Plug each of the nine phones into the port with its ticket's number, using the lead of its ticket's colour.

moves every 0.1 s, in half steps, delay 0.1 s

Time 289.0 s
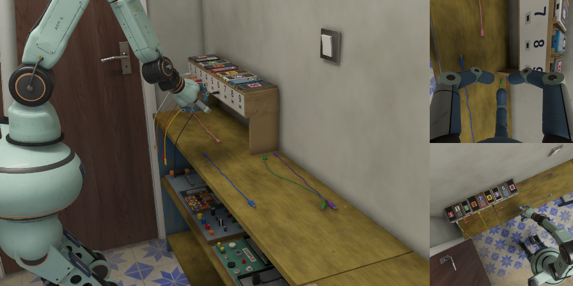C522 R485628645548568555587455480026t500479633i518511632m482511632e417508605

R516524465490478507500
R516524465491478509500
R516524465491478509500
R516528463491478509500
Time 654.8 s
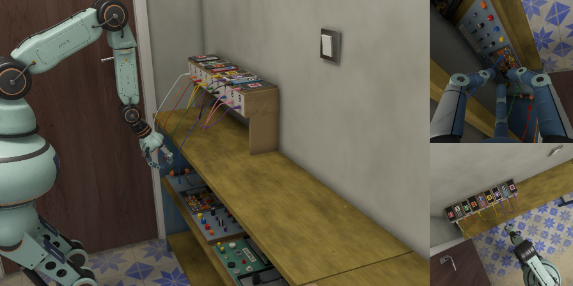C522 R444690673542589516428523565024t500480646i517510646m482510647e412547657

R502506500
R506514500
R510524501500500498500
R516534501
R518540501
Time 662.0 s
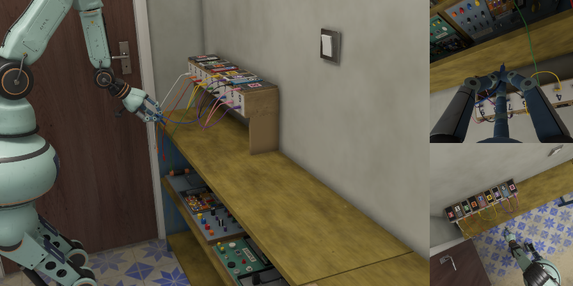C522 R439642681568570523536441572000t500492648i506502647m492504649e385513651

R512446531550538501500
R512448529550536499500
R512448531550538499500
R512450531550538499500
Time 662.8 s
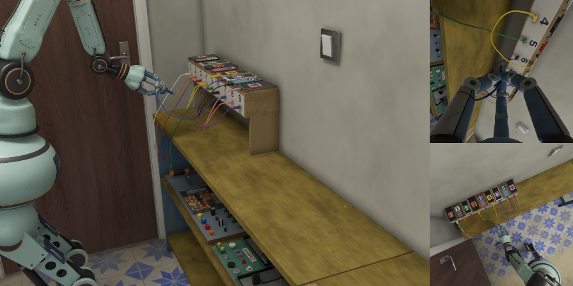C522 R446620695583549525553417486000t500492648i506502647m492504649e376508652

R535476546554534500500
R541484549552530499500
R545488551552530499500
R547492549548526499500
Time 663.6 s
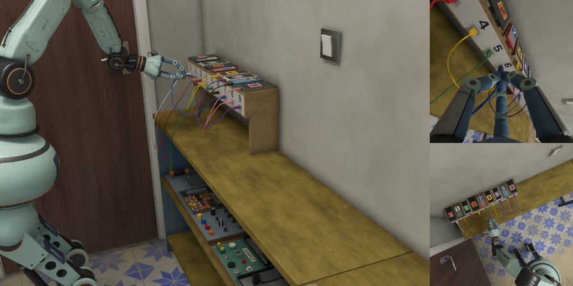C522 R465614714593534516533450420000t500492648i506502647m493504649e382520664

R539504517506502500500
R535504512
R527504510
R518502507
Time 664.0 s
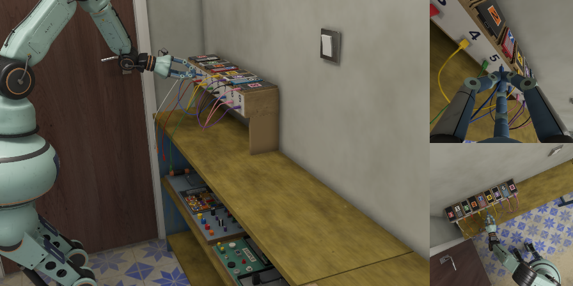C522 R473615717593533516531453417000t500492648i506502647m493504649e386523665

R512502505
hold
hold
hold
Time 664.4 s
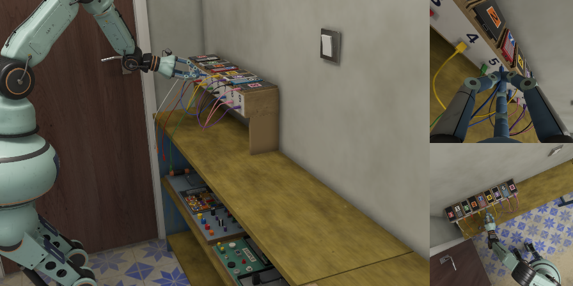C522 R475616718593533516531453417000t500492648i506502647m493504649e387524666

R500500500500498496500
R500500500501496490500
R500504498505494484500
R500504498507492480500
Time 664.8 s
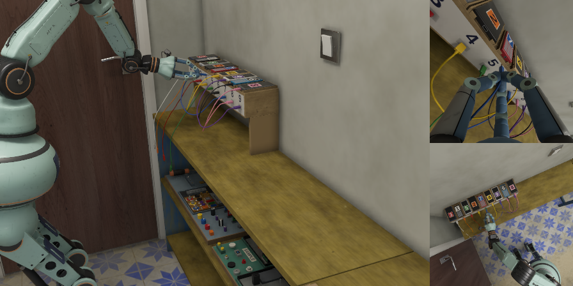C522 R475616718595526519530452417000t500492648i506502647m493504649e388526666

R500504500506490476500
R498504502506490476500
R498506500507492482500
R498502500505494488500
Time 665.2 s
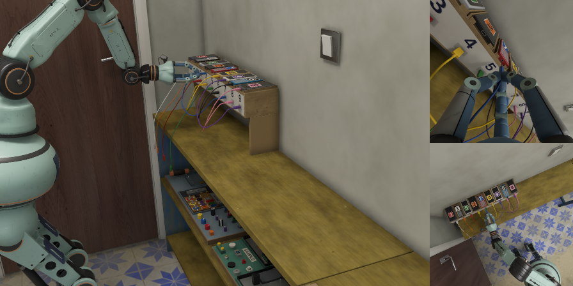C522 R475616718596510526528452417000t500492648i506502647m493504649e392532669

hold
R500500500
hold
hold
hold
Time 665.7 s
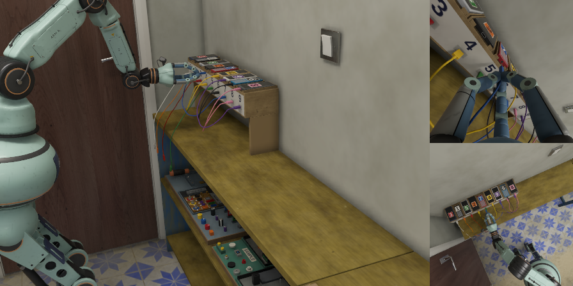C522 R475616718596507528528452417000t500492648i506502647m493505649e392533669

R502500500
R506500502
R508500503500500498500
R508500503
R508500503
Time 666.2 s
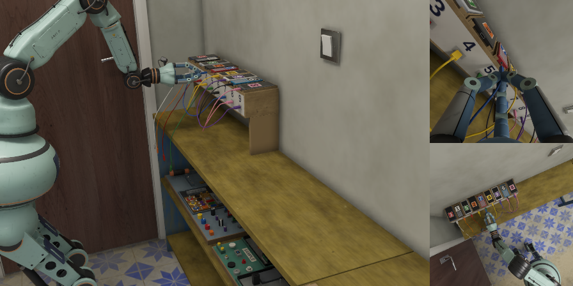C522 R476616719596507527527452417000t500492648i506502647m493505649e393534669

R506500504
R506502502
R506502500
R506502500
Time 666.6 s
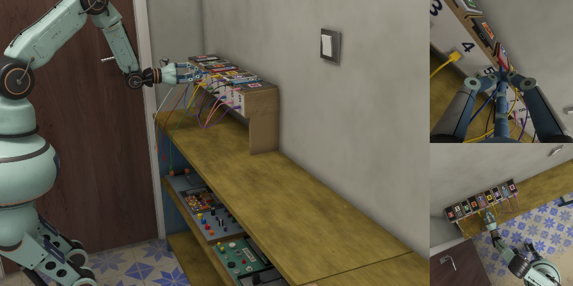C522 R478616719596507527527452417000t500492648i506502647m493505649e394534669

R506500500
R506500502
R506500502
R506500504
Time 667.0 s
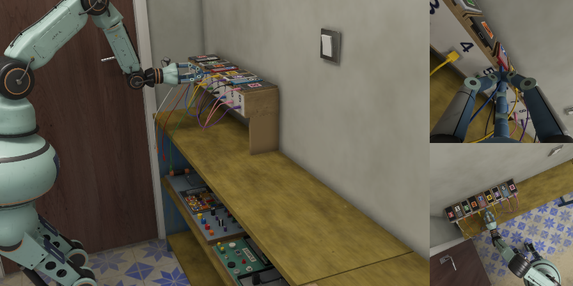C522 R479616719596507527527452417000t500492648i506502647m493505649e394535669

R508500503
R508500503
R508500501
R508500501
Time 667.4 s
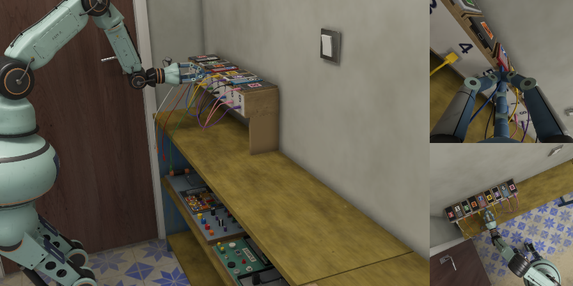C522 R480616720596507527527452417000t500492648i506502647m493505649e395535669

R508500503
R508500503
R510500503
R510500503
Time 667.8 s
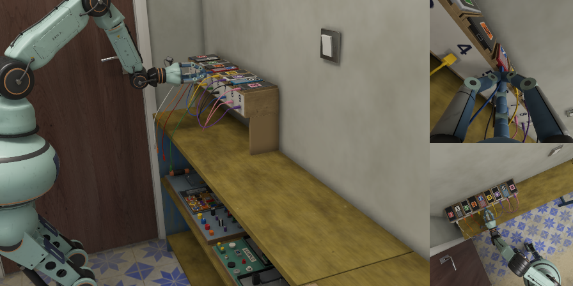C522 R482616721596507528527452417000t500492648i505502647m493505649e395536669

R510500503
R512502503
R512502503
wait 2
R506502502t500507496i493497496m510494494
R502502500t500499498i501501498m502498497
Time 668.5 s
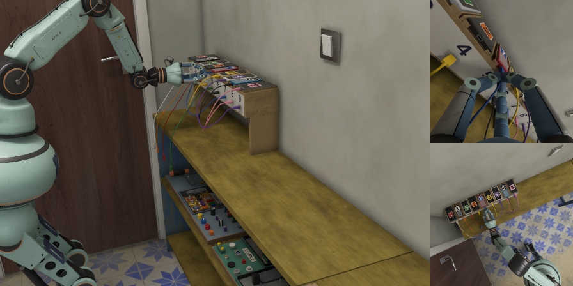C522 R482616721596507528527452417000t500492648i505502647m493505648e395536669

Rt500491499i509506499m493503498
R502500500t500488499i512508500m490505499
R498500498t500489500i512508501m489506500
R494496496t500495500i506504501m494503500
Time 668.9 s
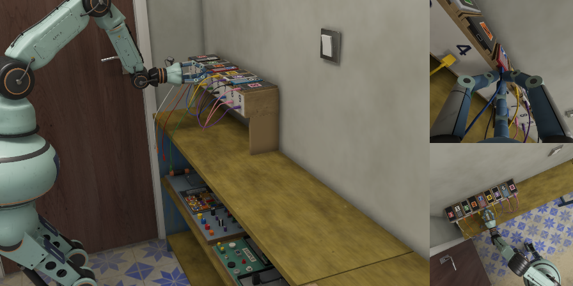C522 R482616721596507527527452417017t500483646i514508646m486508646e395536669

R488486495m498501500
R482474493
R469464488
R461460485
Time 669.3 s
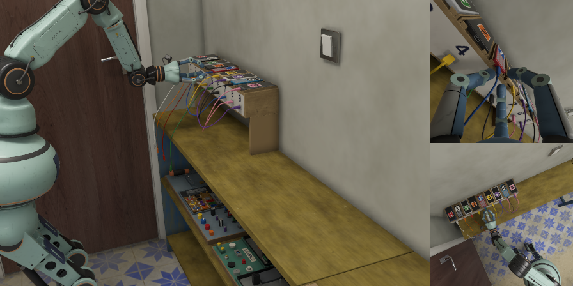C522 R479612719596507528527452417025t500480647i518510647m482510646e392531667

R471474488
hold
R502500500
hold
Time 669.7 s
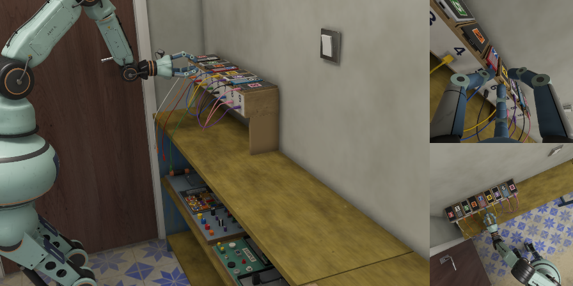C522 R474608717596507528527452417025t500480647i518510647m482510646e390527666

hold
hold
R490500497498498502500
R480500493498494504500
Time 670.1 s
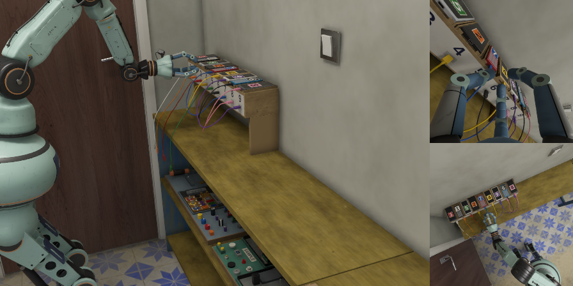C522 R474608717596507528527451417025t500480647i518510647m482510646e389526666

R463500486499490510500
R449500479497488514500
R435504480493482518500
R427510483491478523500
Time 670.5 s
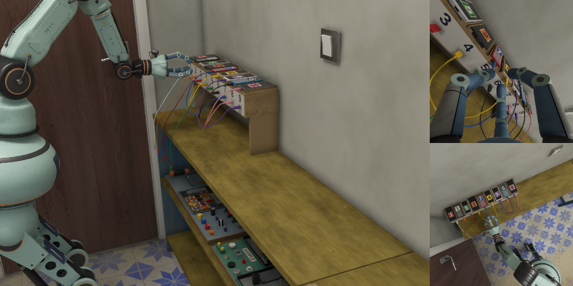C522 R465608714593515535538452421025t500480647i518510647m482510646e385518660

R425516489492476527500
R426524499490474529500
R433530510490474527500
R435536516488474527500
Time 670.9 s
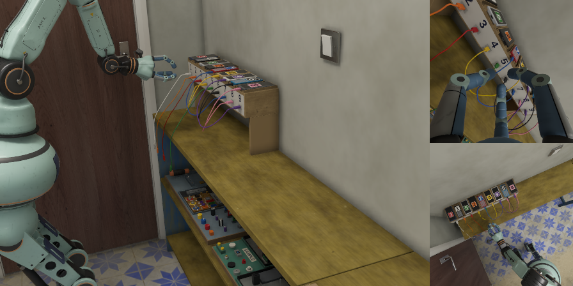C522 R448613713580535549560457433025t500480647i518510647m482510646e379510653

R437538520488474527500
R439540522488476527500
R439540522490476527500
R439540522490474527500
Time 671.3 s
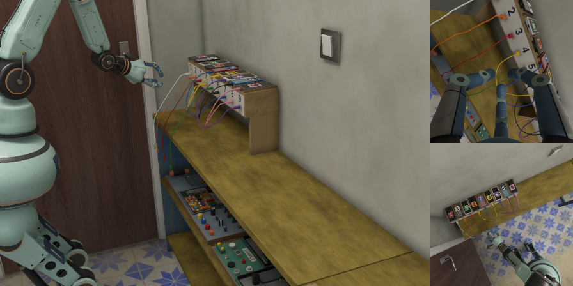C522 R434622718562553558578465449025t500480647i518510647m482510646e376508652

R443538522490474525500
R447540524488474525500
R454544527487474523500
R462548531489474519500
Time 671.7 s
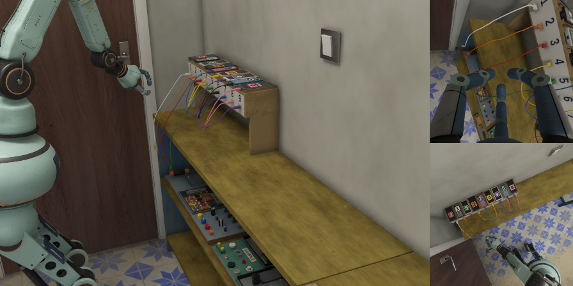C522 R421631723539567563592478467025t500480647i518510647m482510646e377510653

R470550534489474515500
R474554536489472511500
R479556540487472509500
R483554539486474505500
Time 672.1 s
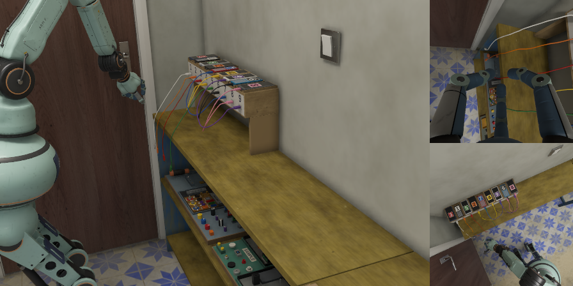C522 R414642731519576562598485487025t500480647i518510647m483510646e382517660

R483552539484476499500
R482550537482480495500
R482546535477484491500
R484542533475486488500
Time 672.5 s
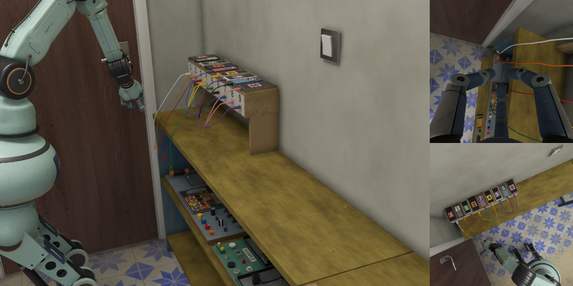C522 R410654739511583554599484506025t500480647i518510647m482510646e383525670

R488534529475492486500
R485532523475496488500
R489530521477496485500
R497530522477496480500
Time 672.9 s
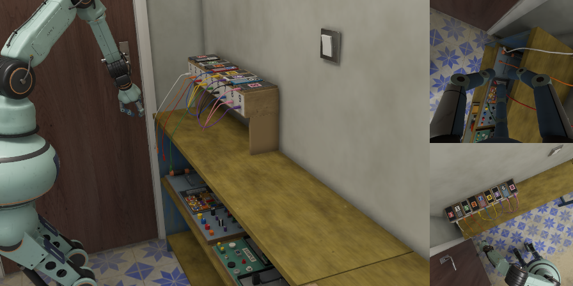C522 R407662744516591538596477516025t500480647i518510647m483510646e379531678

R501536522476496474500
R505540520478496473500
R509542515480494475500
R515546513482494477500
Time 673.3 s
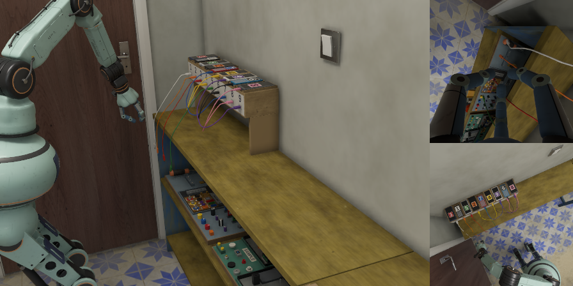C522 R408670748531592523590463524025t500480647i518510647m483510646e375541687

R517552511487496481500
R517558509493498486500
R514556507495498490500
R512548505
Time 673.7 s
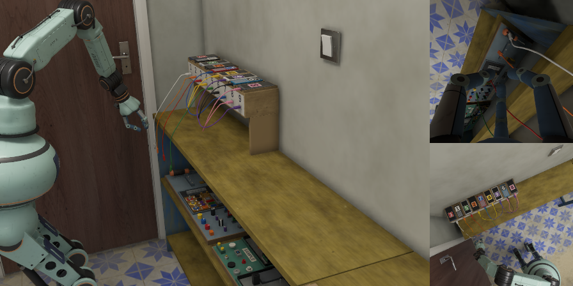C522 R412682749542589516584455530025t500480647i518510647m483510646e375553694

R510540503
R506526502
R504516502
hold
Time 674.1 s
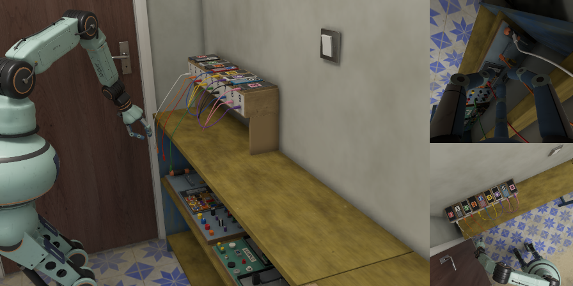C522 R414689750543589516583454531025t500480647i518510647m483510646e376560695

R500502500
hold
hold
R502506502500502500500
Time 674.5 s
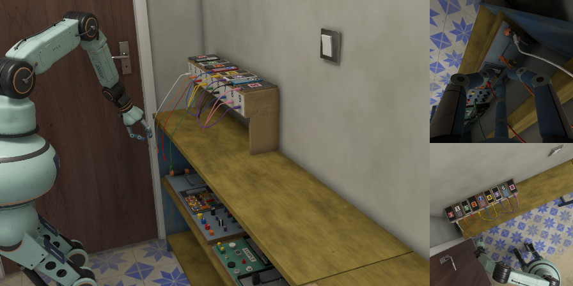C522 R414690750543589516583454531025t500480647i518510647m483510646e376560695

R506514504500504500500
R511524507500506500500
R513534509502510502500
R515540511502512502500
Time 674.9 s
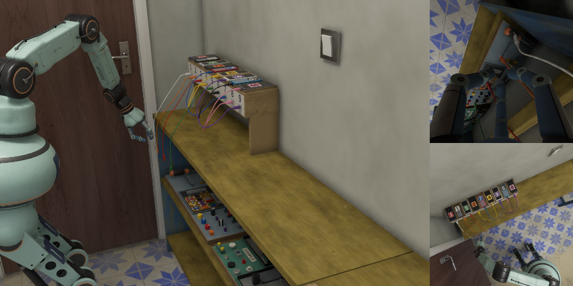C522 R416694751543589514585454528025t500480647i518510647m483510646e376565696

R517540511502512500500
R519536511500510500500
R521530509500508500500
R521520509
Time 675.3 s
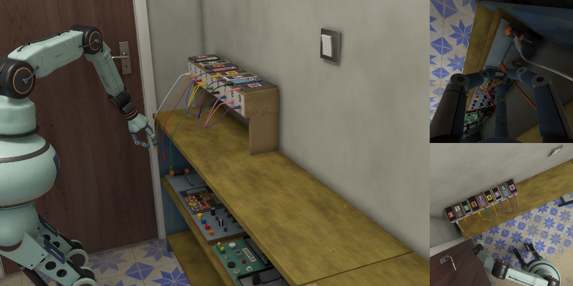C522 R419702753544589511587455520025t500480647i518510647m483510646e378576698

R520510507
R516504505
R510502503
hold
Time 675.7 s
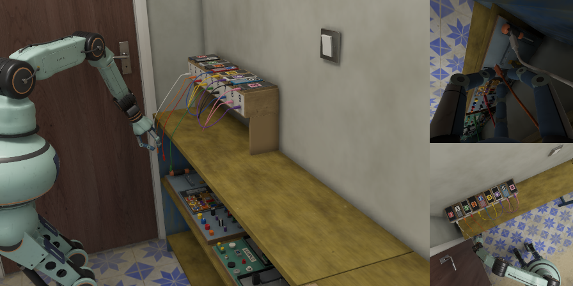C522 R423704754544589511587455520025t500480647i518510647m483510646e379579697

R502500500
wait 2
Rt500505500i496497500m504498500
hold
Rt500505500i495497500m504498500
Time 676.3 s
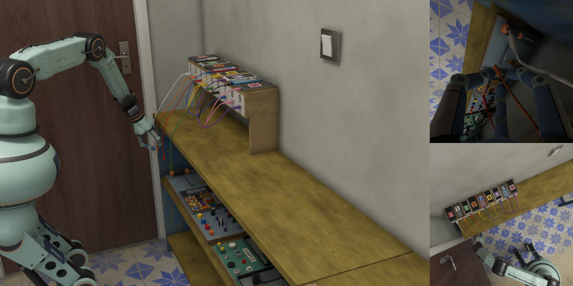C522 R424704754544589511587455520021t500482647i516509647m484509647e379579697

Rt500505500i495498500m504497500
Rt500505500i495498500m504497500
Rt500505500i495497500m505497500
Rt500505500i495497500m505498500
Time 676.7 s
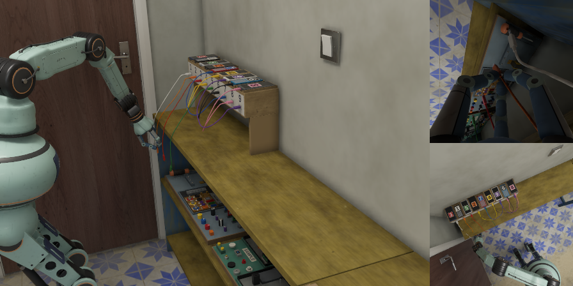C522 R424704754544589511587455520009t500489647i511506647m489506647e379579697

Rt500505500i495497500m505498500
Rt500501500i495497500m505497500
Rt500500499i499498499m505497500
Rm506496499
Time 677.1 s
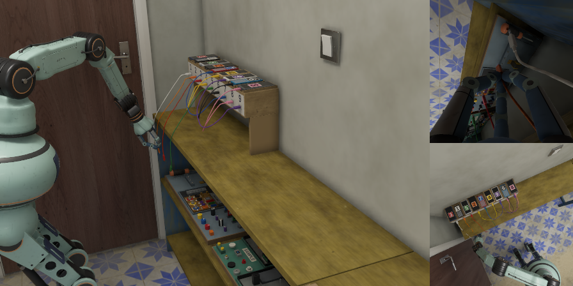C522 R424704754544589511587455520002t500490648i508505649m493504648e379579697

Rt500503498i495497497m504498498
Rt500506497i490495495m506496495
Rt500506498m506497496
Ri491496496m505497497
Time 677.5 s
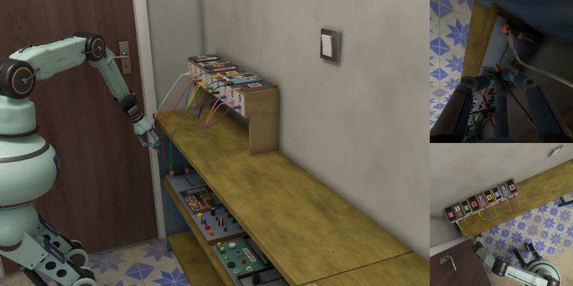C522 R424704754544589511587455520000t500491647i509503648m494502647e379579697

hold
Ri491496496
hold
hold
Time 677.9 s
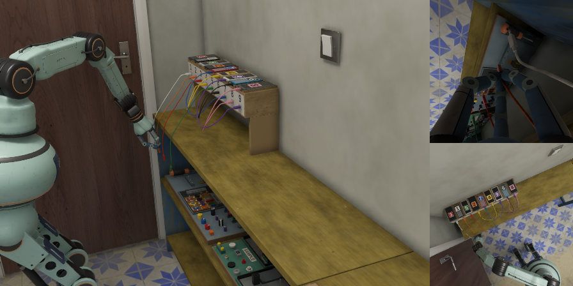C522 R424704754544589511587455520000t500492647i509504648m494503647e379579697

R500498500t500506497i488494494m509496495
R500496500
R498492500
R496488498
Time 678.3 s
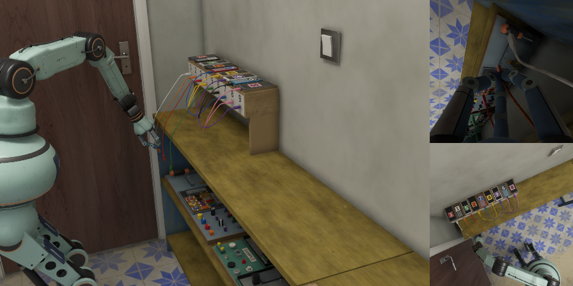C522 R424704754544589511587455520000t500492647i508504648m494503647e379578697

R494480498
R492476499
R494484498
hold
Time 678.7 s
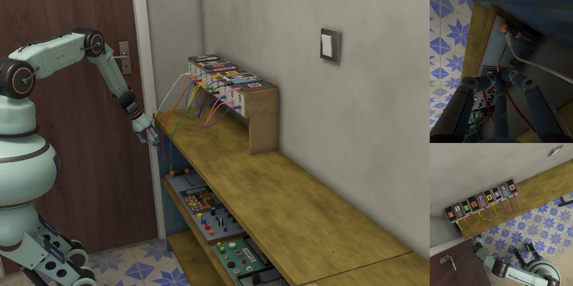C522 R422699754544589511587455520000t500492647i508504648m494502647e378573697

hold
hold
hold
R498492498498496500500
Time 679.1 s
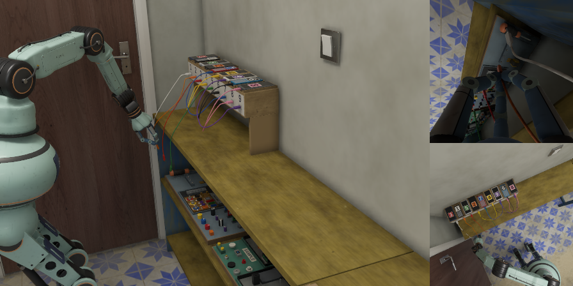C522 R422699754544589511587455520000t500492647i508504648m494502647e378573697

R492482497496492498500
R486468495492484495500
R480454493487476491500
R473440488483468489500
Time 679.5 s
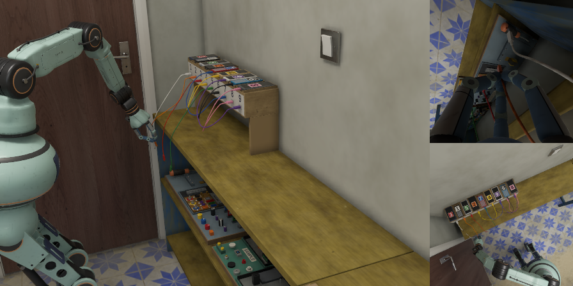C522 R419693753546588511582453532000t500492647i508504648m494502647e376566697

R473432486479462487500
R475428484475458484500
R481430481471456480500
R487430481468452478500
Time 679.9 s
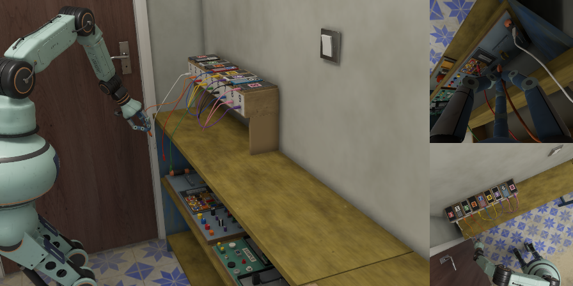C522 R414677750553584511561453564000t500492647i508504648m494502647e371552694

R493434478468452478500
R499438478468452478500
R501438478468452476500
R500440476468452474500
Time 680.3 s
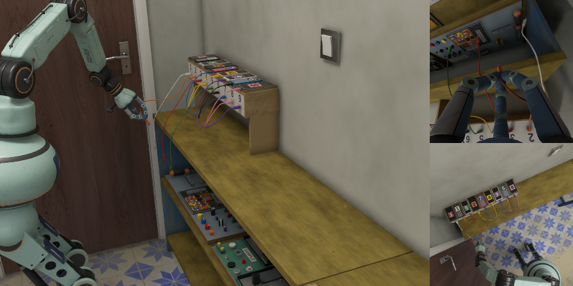C522 R414663745562577514525464590000t500492647i508504648m494502647e368540690

R500442476468454474500
R505440478466454474500
R511440479466456474500
R517438479466456470500
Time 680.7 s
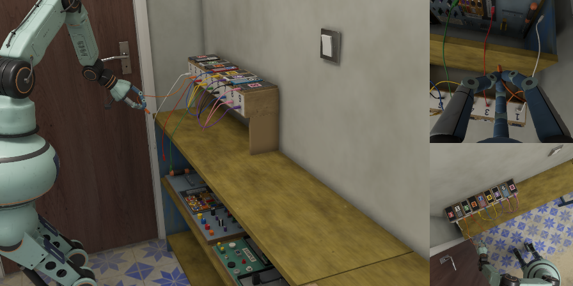C522 R415650740570569519486486598000t500492647i508504648m494502647e366531684

R523440480466460468500
R527440482464460466500
R531442482464462464500
R535442482466462464500
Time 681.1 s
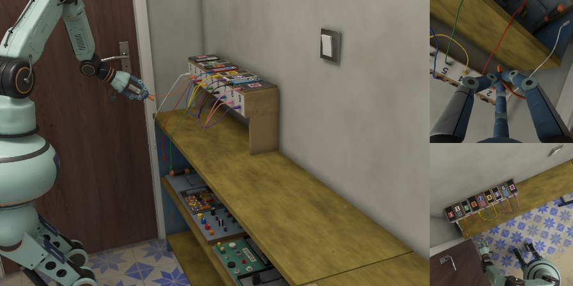C522 R421636737578557526458519589000t500492647i508504648m494502647e366524679

R537442482466464464500
R537442484465464462500
R541444483463464462500
R551452485463468462500
